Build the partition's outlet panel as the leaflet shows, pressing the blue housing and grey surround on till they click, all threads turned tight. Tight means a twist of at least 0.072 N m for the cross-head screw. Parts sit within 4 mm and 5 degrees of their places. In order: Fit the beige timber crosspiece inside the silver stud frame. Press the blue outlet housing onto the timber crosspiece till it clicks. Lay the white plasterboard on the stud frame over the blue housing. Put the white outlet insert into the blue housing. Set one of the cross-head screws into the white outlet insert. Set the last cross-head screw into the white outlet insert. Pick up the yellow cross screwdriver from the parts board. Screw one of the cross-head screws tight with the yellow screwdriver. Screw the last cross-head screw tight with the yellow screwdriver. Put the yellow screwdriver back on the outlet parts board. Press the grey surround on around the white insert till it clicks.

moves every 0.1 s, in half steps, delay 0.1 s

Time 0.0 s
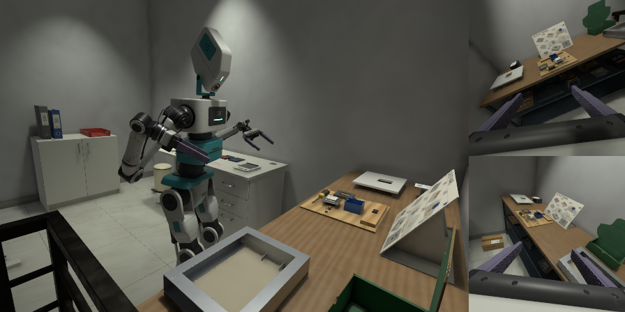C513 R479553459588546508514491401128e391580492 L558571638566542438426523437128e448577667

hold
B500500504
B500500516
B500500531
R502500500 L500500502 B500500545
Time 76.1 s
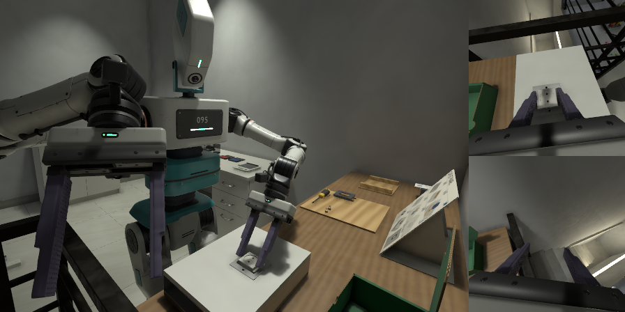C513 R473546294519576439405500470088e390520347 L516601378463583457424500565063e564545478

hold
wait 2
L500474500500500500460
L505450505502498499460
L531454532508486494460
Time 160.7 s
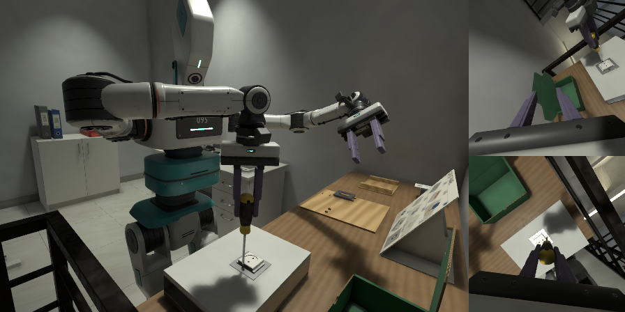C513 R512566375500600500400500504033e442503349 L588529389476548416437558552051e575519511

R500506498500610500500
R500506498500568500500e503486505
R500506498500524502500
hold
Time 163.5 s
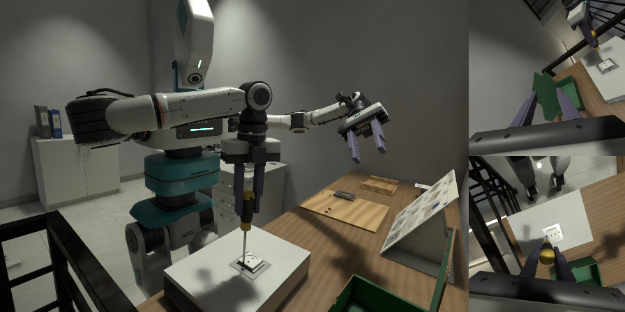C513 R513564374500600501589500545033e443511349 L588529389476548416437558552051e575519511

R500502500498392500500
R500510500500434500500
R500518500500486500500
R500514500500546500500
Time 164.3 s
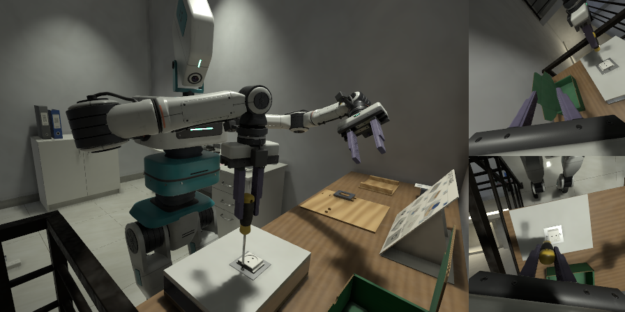C513 R513566374500600500592500539033e444512348 L588529389476548416437558552051e575519511

R500506500500618498500
R500506500500618498500
R500506500500618498500
R500506500500618498500e492492498
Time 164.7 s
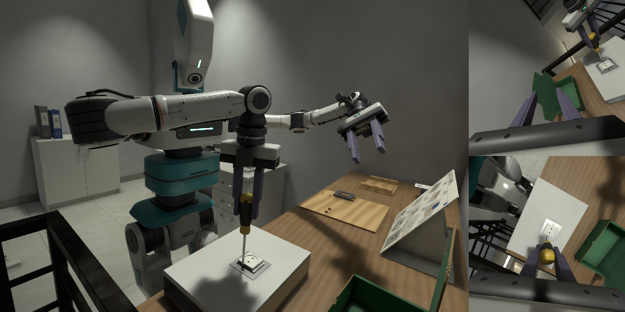C513 R512566374500600500588500452033e443511348 L588529389476548416437558552051e575519511

R502506500500618498500
R502506500500618498500
R502506500500618498500
R502506500500618498500
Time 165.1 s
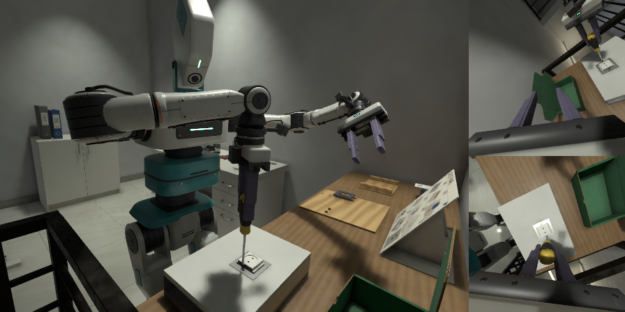C513 R512566374500600500518500402033e442509348 L588529389476548416437558552051e575519511

R502506500500618498500e498486501
R502506500500618500500
R502506500500620500500
R502506500498620500500
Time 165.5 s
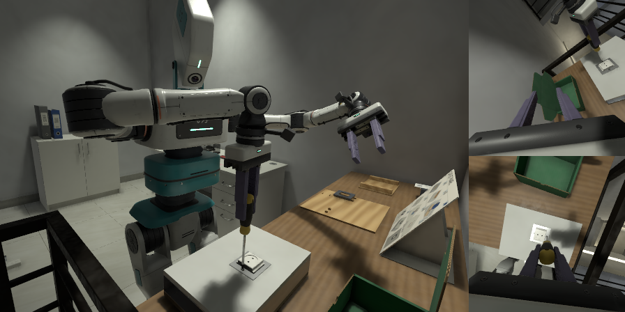C513 R512566374500600501435500424033e442507349 L588529389476548416437558552051e575519511

R502506500498618500500
R502506499498618500500
R500506498500618500500
R500506498500618500500
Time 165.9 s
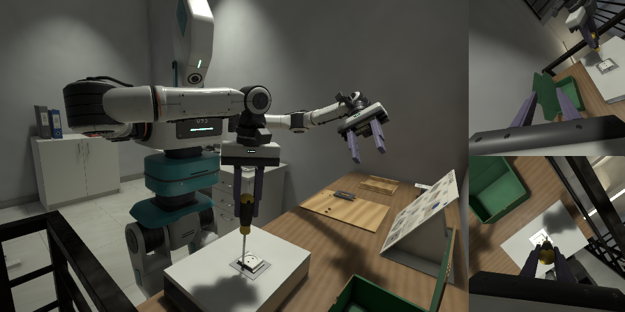C513 R512566374500600500400500504033e442505349 L588529389476548416437558552051e575519511

R500506498498610500500e499482504
R500506500498568500500
R500506498500524500500
R500506498500506500500
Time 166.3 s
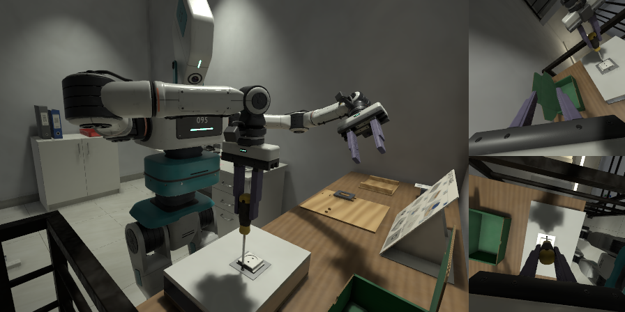C513 R512566375500600500422500562033e441502349 L588529389476548416437558552051e575519511

hold
hold
R500494498
R500486498500492500500
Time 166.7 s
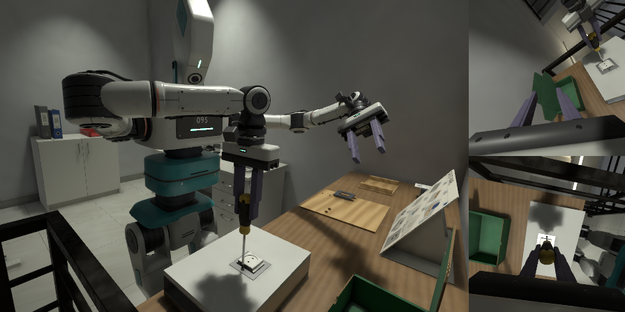C513 R512566374500600500422500563033e441502349 L588529389476548416437558552051e575519511

R500486500500450500500
R500494502500406500500
R500498500498388500500
R500500498498386500500
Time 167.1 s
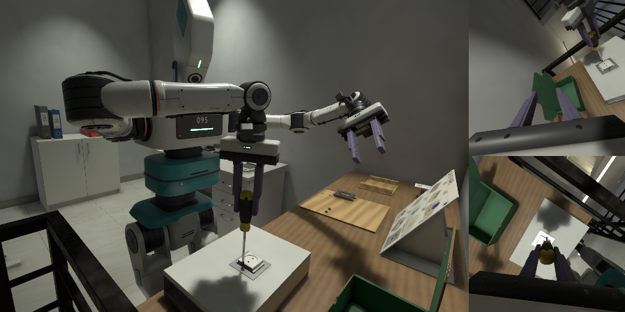C513 R512564374500600500402500519033e442503349 L588529389476548416437558552051e575519511

R500500500500384500500
R498500500500384500500
R498500500500384500500
R500500498500384500500
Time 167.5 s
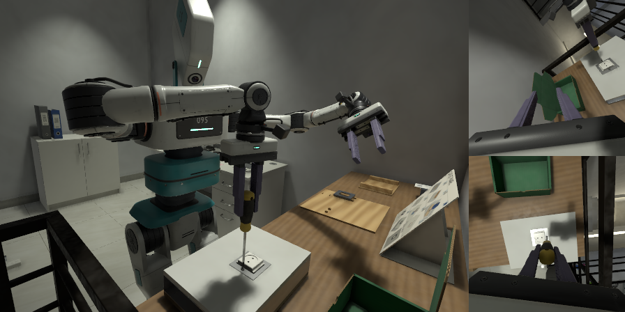C513 R512564374500600500423500436033e442506349 L588529389476548416437558552051e575519511

R500500498500384500500
R500500500500384500500e502502500
R500500500500384500500
R502498500500382498500
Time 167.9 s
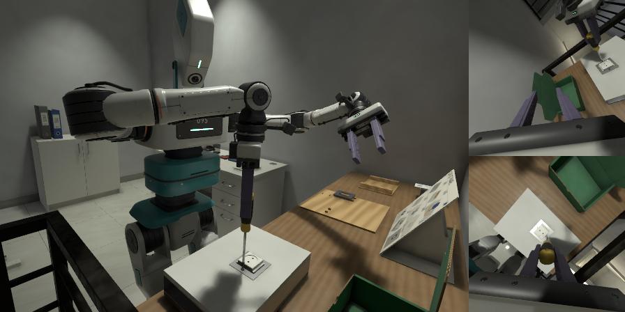C513 R512564374500600500502500400033e442508349 L588529389476548416437558552051e575519511

R502500500500382500500
R500500500500384500500
R500500500500384500500
R500500498500384500500
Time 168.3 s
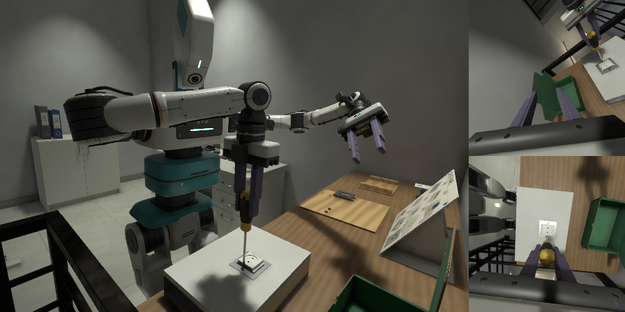C513 R513564374500600500579500439033e443510348 L588529389476548416437558552051e575519511

R502500500500384500500
R502500500500384500500
R500500500498384500500e502500500
R500500502498384500500
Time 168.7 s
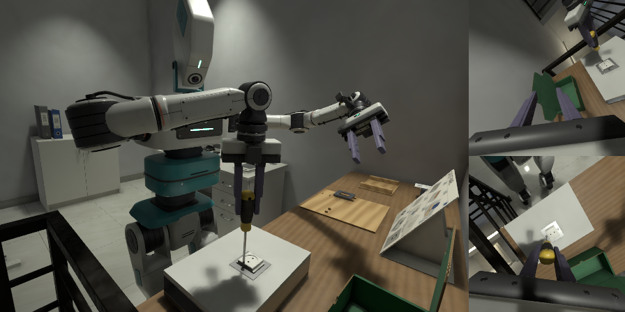C513 R513564374500600500597500524033e443512348 L588529389476548416437558552051e575519511

R500498502500384500500
R500502500500392500500
R500512500500434500500
R500518500500486502500
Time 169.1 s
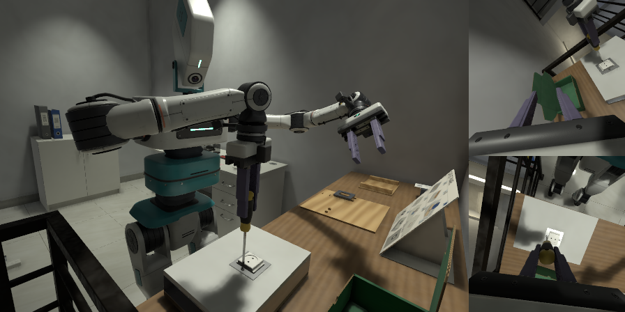C513 R513564374501600500549499587033e444513348 L588529389476548416437558552051e575519511

R500514500500546500500
R500508500500594500500
R500508498500614500500
R500506498500616500500e494494499
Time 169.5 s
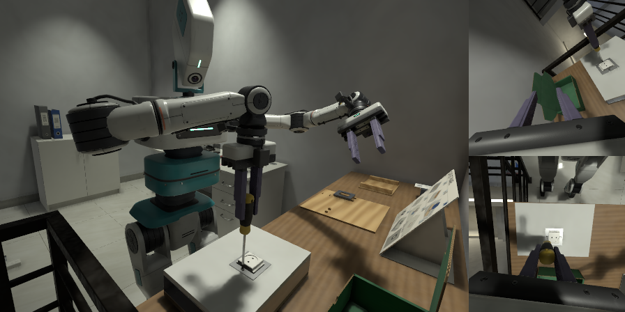C513 R513566374500600500581500558033e444514348 L588529389476548416437558552051e575519511

R500506500500618500500
R500506500500618498500
R500506500500618498500
R500506500500618498500
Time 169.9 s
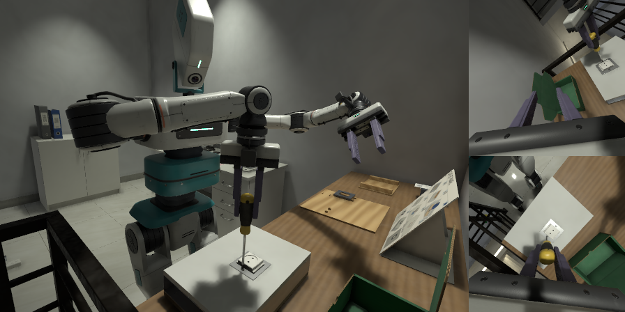C513 R512566374500600500596500474033e444512348 L588529389476548416437558552051e575519511

R500506500500618498500
R500506500500618498500e492490498
R500506498500620498500
R502506500500620498500
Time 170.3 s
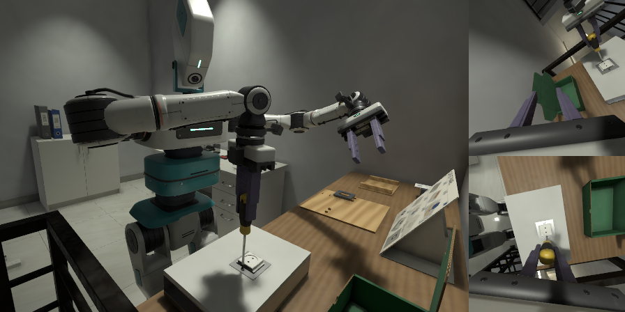C513 R512566374500600500540500408033e443511348 L588529389476548416437558552051e575519511

R502506500500618498500
R502506500500618500500
R502506500500618498500
R502506500500618498500
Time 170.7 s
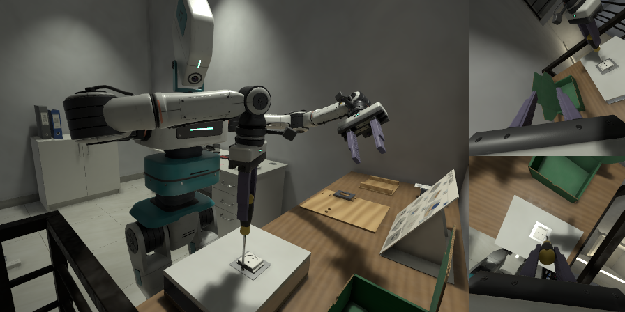C513 R512566374500600500453500412033e443509348 L588529389476548416437558552051e575519511

R502506500500618500500e496486501
R502506499500618500500
R502506500498618500500
R502506500498618500500
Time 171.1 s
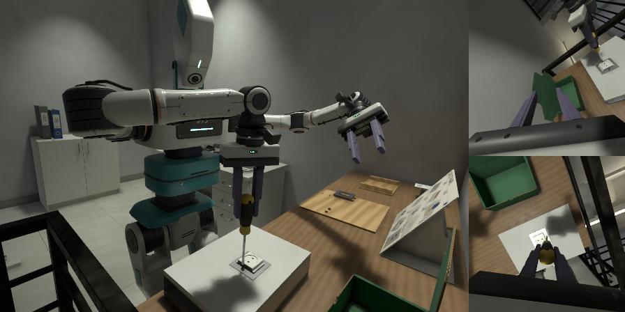C513 R512566374500600501402500481033e442507349 L588529389476548416437558551051e575519511

R502506499500618500500
R500506498500610500500
R500506498500570500500
hold
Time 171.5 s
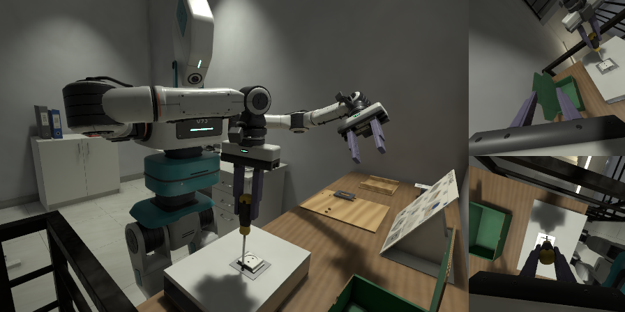C513 R512566374500600500419500559033e442505349 L588529389476548416437558552051e575519511

hold
R500506500498502500500
hold
hold
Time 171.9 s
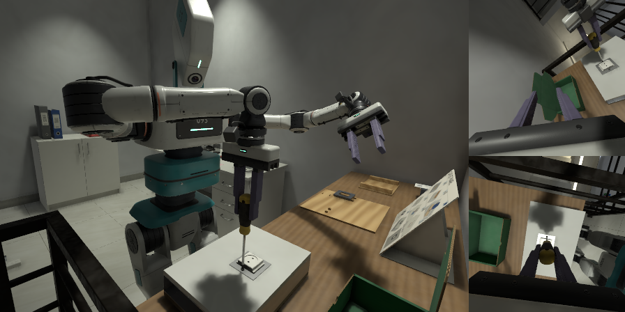C513 R512566375500600500422500563033e442505349 L588529389476548416437558552051e575519511

R500494498
R500486498500492500500
R500486498500452500500
R500494500500408500500
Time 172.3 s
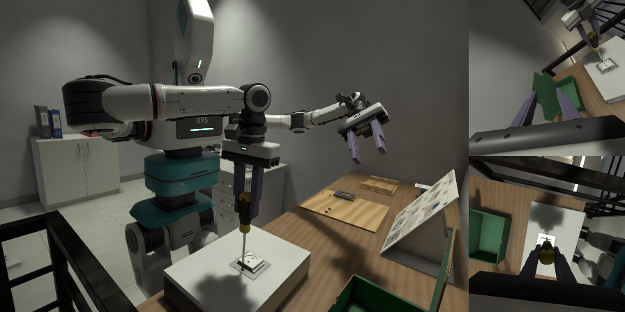C513 R512564374500600500417500556033e442504349 L588529389476548416437558552051e575519511

R500500500500388500500
R500500500500384500500
R498500500500384500500
R498500500500382500500e500502500
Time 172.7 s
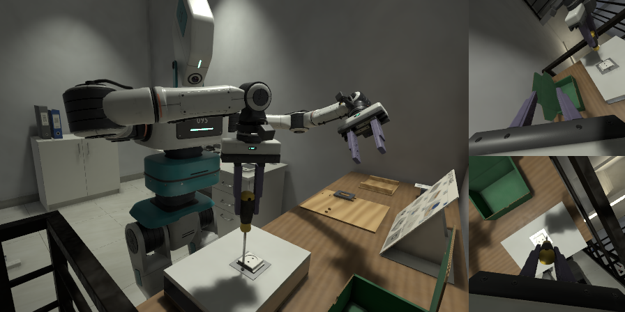C513 R512564374500600500403500475033e442506349 L588529389476548416437558552051e575519511

R500500498500382498500
R500498500500384498500
R500500500500384500500
R500500498498384500500
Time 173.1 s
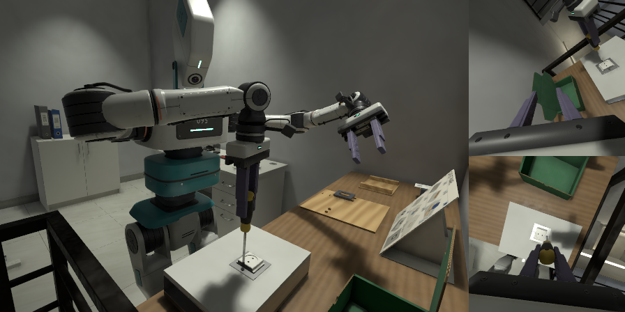C513 R512564374500600501459501409033e442508348 L588529389476548416437558552051e575519511

R500500500500384500500
R500500500500384500500
R502498499500384500500
R500500500500384500500
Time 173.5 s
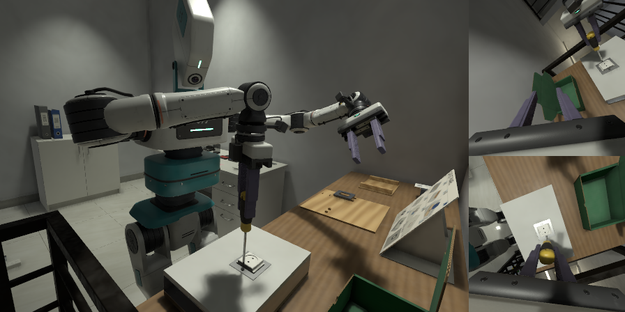C513 R512564374500600500545500411033e443510348 L588529389476548416437558552051e575519511

R500500500500384500500
R500500500500384500500e500498500
R502500500500384500500
R502500500500384500500
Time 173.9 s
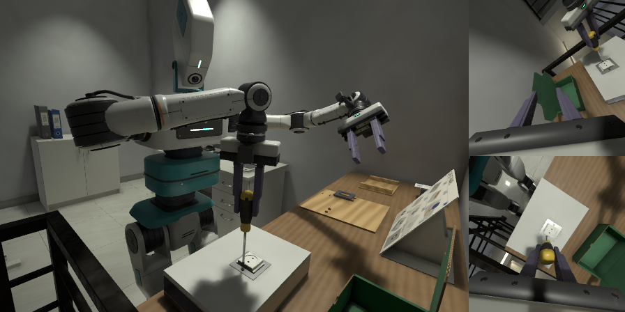C513 R513564374500600500598500479033e443511348 L588529389476548416437558552051e575519511

R500500500500384500500
R500500500500384500500
R500498502500384500500
R500500502500392500500e498496500
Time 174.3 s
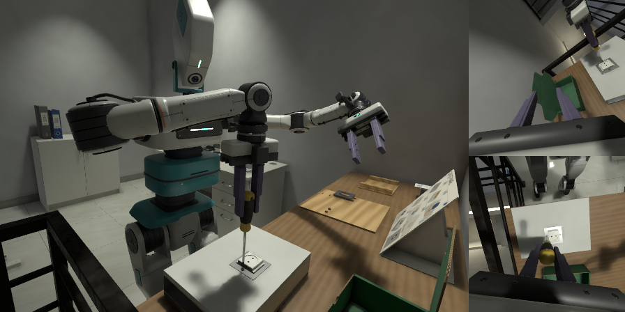C513 R513564374500600500577500563033e444513348 L588529389476548416437558552051e575519511

R500512500500432500500e494490499
R500520500498484500500e492490498
R500514500500546500500
R500508500500594500500
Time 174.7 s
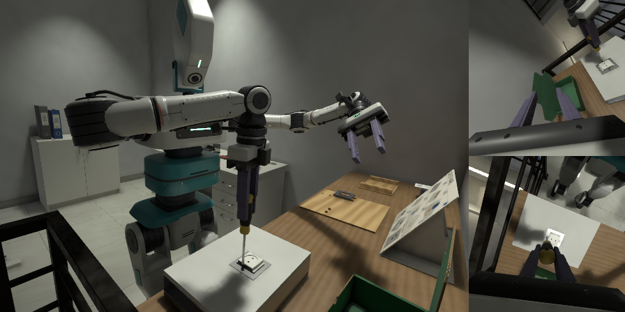C513 R513566374500600500552500586033e443511348 L588529389476548416437558552051e575519511

R500508498500614500500
R500506498500618500500
R500506498500618500500
R500506500500618500500e494492499
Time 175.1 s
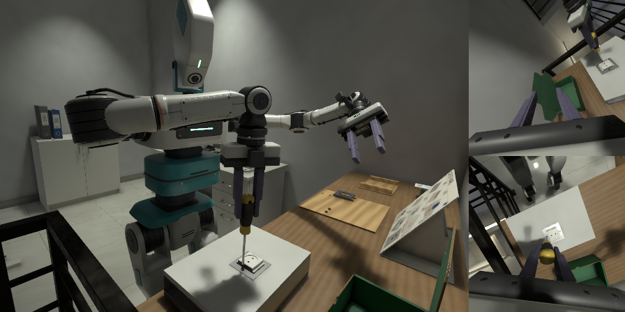C513 R513566374500600500598500518033e443511348 L588529389476548416437558552051e575519511

R500506500500620500500
R500506500500620498500
R500506500500618498500
R500506500500618498500e496488501
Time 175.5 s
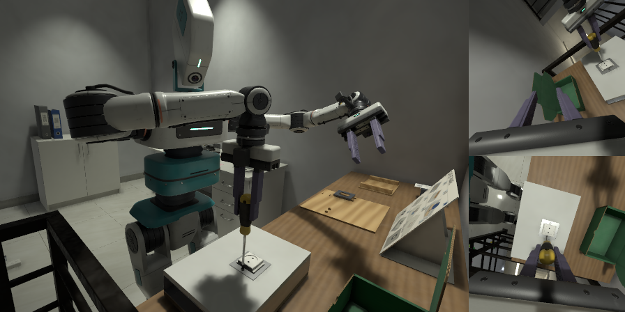C513 R512566374500600500575500434033e443509348 L588529389476548416437558552051e575519511

R500506500500618500500
R502506500500618498500
R502506500500618498500
R502506500500618498500
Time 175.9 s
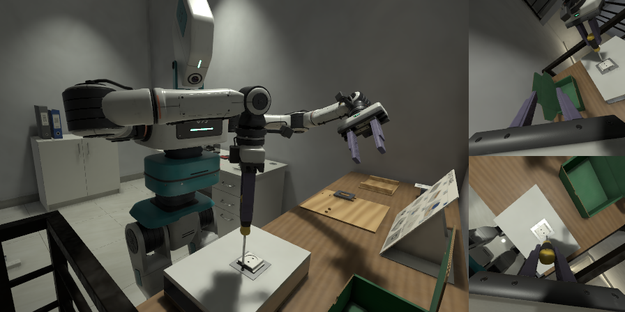C513 R512566374500600500496500400033e442506349 L588529389476548416437558552051e575519511

R502506500500618500500
R502506500500618500500
R502506500498618500500
R502506500498618500500e494486501
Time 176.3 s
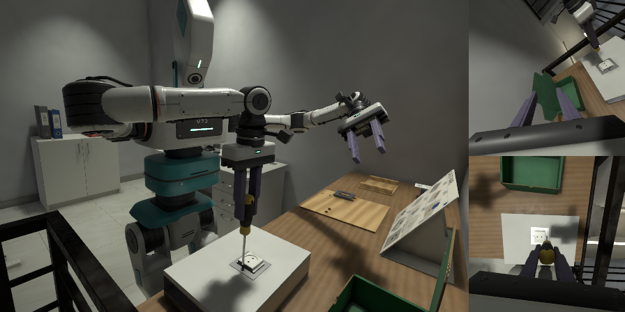C513 R512566374500600501420500441033e442505349 L588529389476548416437558552051e575519511

R502506500498618500500
R502506499500620500500
R502506499500620500500
R500506498498610500500
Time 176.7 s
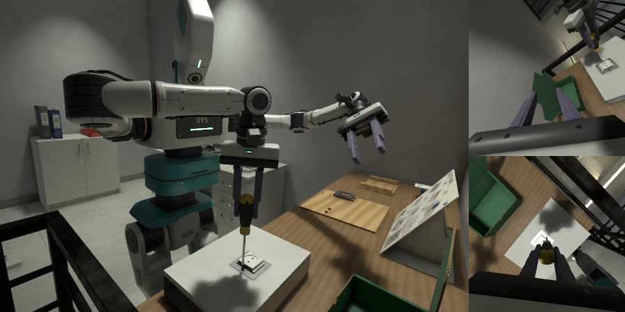C513 R512566374500600501404500526033e442502349 L588529389476548416437558552051e575519511

R500506500498568500500
hold
hold
R500506498500502500500
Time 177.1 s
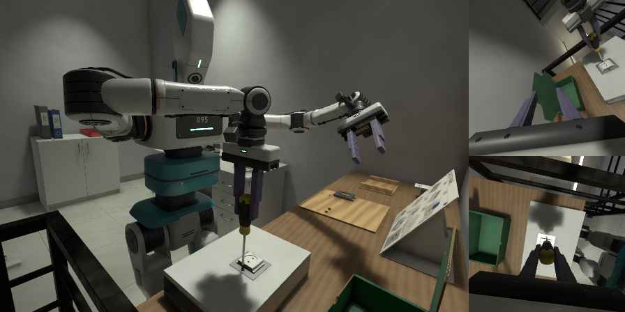C513 R512566374500600500422500562033e441501350 L588529389476548416437558552051e575519511

R500504498
R500494500
R500486500498494500500
R500486500500454500500e500492502
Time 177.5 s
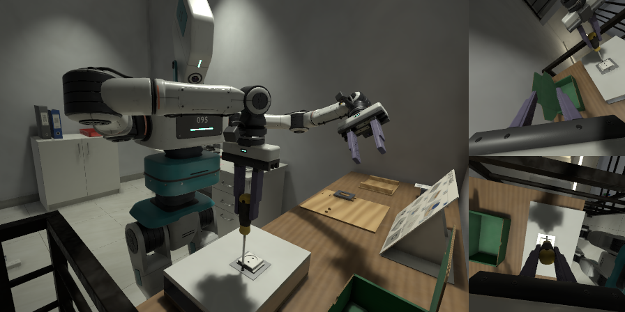C513 R512565374500600500422500562033e441501350 L588529389476548416437558552051e575519511

R500494500500412500500
R500500498500396500500
R498500500500392500500
R498500500500390498500
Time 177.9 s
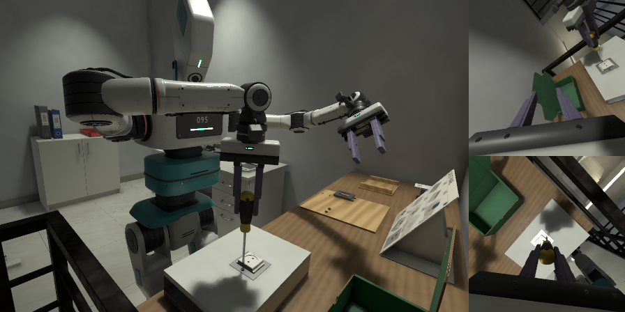C513 R512564374500600500400500502033e441501350 L588529389476548416437558552051e575519511

R500500500500390498500
R500500500500392500500
R500498498498392500500
R500500498498392500500
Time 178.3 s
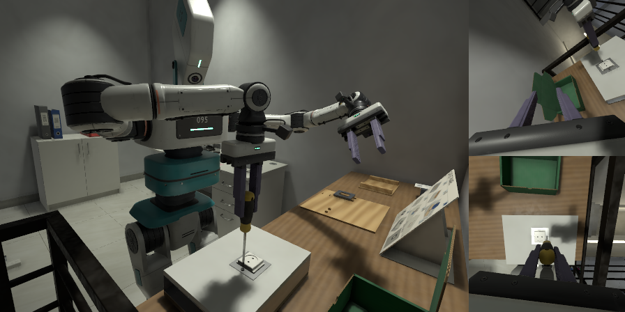C513 R512564374500600500432501427033e442504349 L588529389476548416437558552051e575519511

R500500500500392500500e500502500
R500500500500390500500
R500498500500390500500
R500500500500392500500
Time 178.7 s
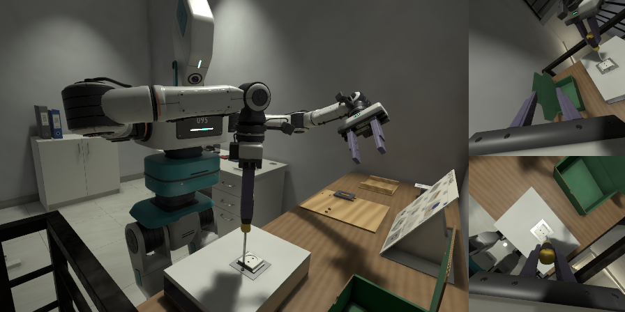C513 R512564374500600500509500400033e442506349 L588529389476548416437558552051e575519511

R502500500500392500500
R502500500500392500500
R500502498500398500500
R500512500500438500500
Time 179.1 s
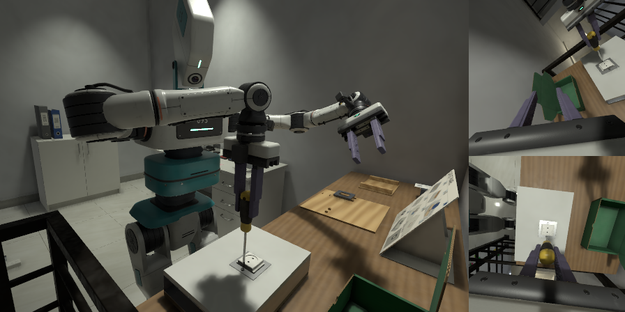C513 R513564374500600500579500439033e442508349 L588529389476548416437558552051e575519511

R500520500500486500500
R500514500500542500500
R500508500500588500500
R500508500500608500500e494492499
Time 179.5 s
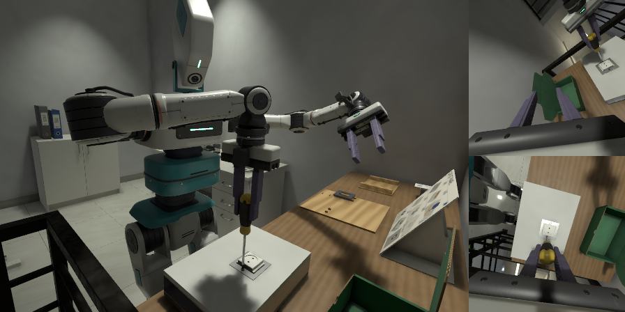C513 R512566374500600500576500435033e443510348 L588529389476548416437558552051e575519511

R500506500500610500500e496486501
R500506500500610498500
R500506500500612498500
R502506500500612500500
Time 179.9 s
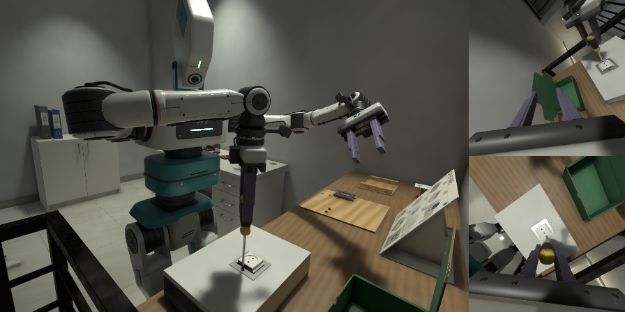C513 R512566374500600500503500400033e442507349 L588529389476548416437558552051e575519511

R502506500500604500500
R500506500500564500500
R500506500500522498500
hold
